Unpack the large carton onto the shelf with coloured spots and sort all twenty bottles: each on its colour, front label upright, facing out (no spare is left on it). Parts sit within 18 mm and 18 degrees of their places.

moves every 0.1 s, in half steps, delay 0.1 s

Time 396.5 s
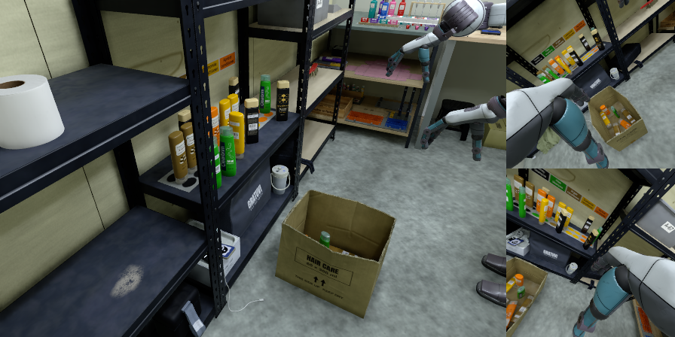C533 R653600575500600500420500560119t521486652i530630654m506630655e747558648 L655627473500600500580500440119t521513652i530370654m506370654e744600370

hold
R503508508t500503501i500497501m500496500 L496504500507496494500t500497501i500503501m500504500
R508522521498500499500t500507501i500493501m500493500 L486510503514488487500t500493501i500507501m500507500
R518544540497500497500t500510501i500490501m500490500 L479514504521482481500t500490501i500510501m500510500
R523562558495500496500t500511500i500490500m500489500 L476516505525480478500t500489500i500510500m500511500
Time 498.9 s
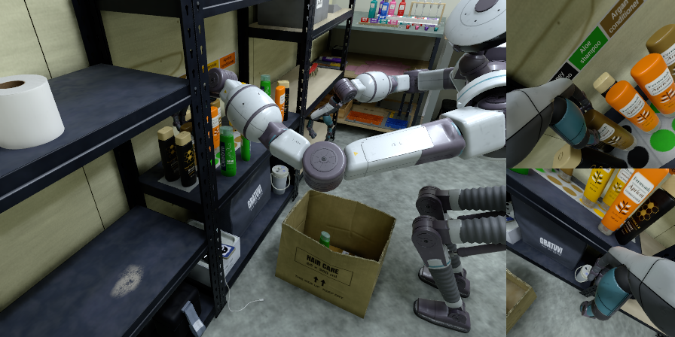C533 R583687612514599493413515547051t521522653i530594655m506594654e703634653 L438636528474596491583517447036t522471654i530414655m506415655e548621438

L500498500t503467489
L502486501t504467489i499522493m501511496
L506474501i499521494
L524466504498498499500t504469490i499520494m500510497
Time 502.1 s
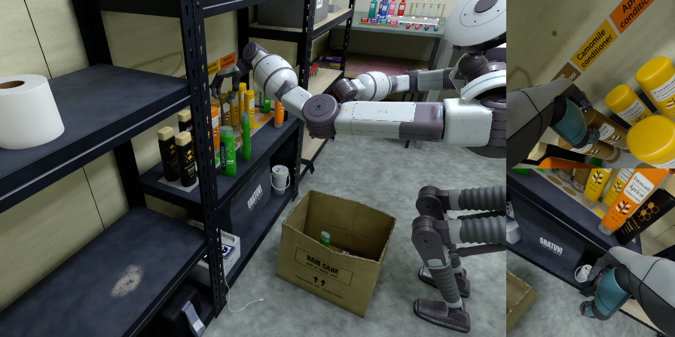C533 R583688612514599493413515547051t521522653i530594655m506594654e703634653 L466636603476596489587516454033t522469653i530415654m506416654e556611498

Lt500501500i500499500m500499500
hold
Lt500501500i500499500m500499500
Lm500499500
Lt500503500i500497500m500497500
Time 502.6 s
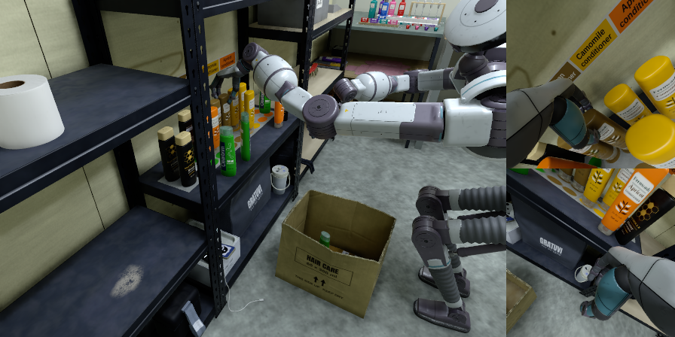C533 R583687612514599493413515547051t521522653i530594655m506594654e703634653 L466636603476596489587516454037t522471653i530413655m506414654e556611498

Lt500505500i500495500m500495500
Lm500496500
Lt500502500i500499500
hold
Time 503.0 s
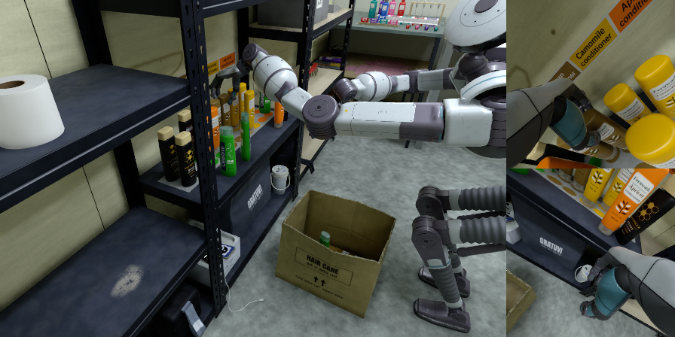C533 R583687612514599493413515547051t521522653i530594655m506594654e703634653 L466636603476596489587516454046t522475653i530408655m506410654e556611498

hold
Lt500499500e496488494
Le490474487
Le487462484
L501500498500500500500e486460483
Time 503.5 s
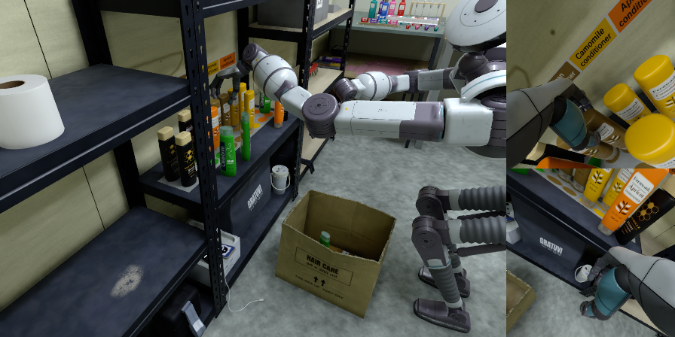C533 R583687612514599493413515547051t521522653i530594655m506594654e703634653 L466636603476596489587516454045t522475653i530409655m506409654e555609497

L500498500e487456484
Le490456487
Le491454490
Le493454491
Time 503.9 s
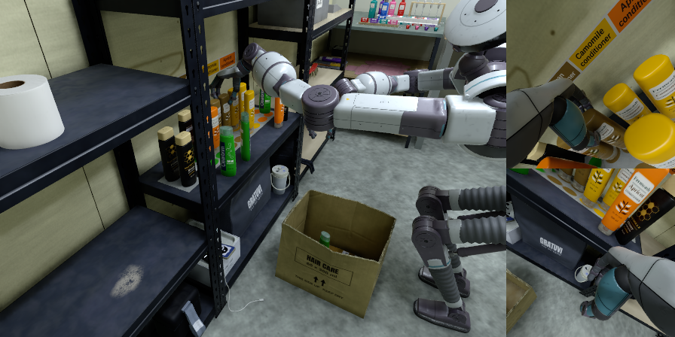C533 R583687612514599493413515547051t521522653i530594655m506594654e703634653 L466637603476596488587517454045t522475653i530409655m506409654e553600494

Le494456493
Le498454495
L500498500e499464497
hold
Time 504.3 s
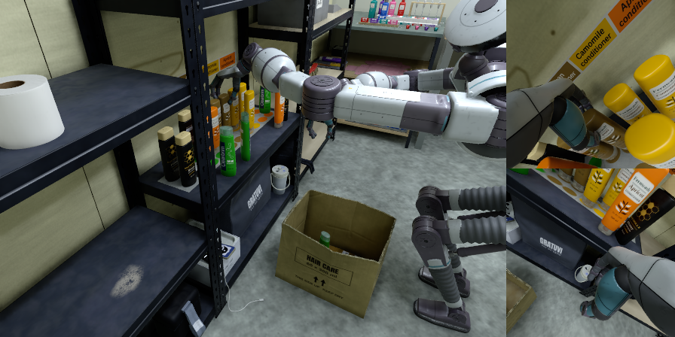C533 R583687612514599493413515547051t521522653i530594655m506594654e703634653 L466637603476596488587516454045t522475653i530409655m506409654e552591492

hold
hold
hold
hold
